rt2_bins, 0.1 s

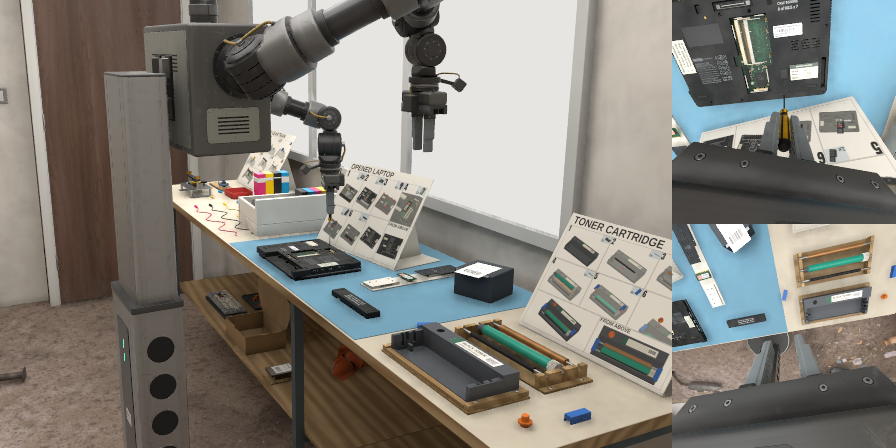R 448 -291 1242, 0 0 -100, -1 -100 0, 30. L 568 366 953, 1 0 -100, 37 93 0, 14. Base. Camera -498 -1609 1457, 47 85 -24, 88 -48 0

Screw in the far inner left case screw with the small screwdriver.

0 128 128 128 128 128 128 186 127 128 128 128 127 90 255 128 128 128
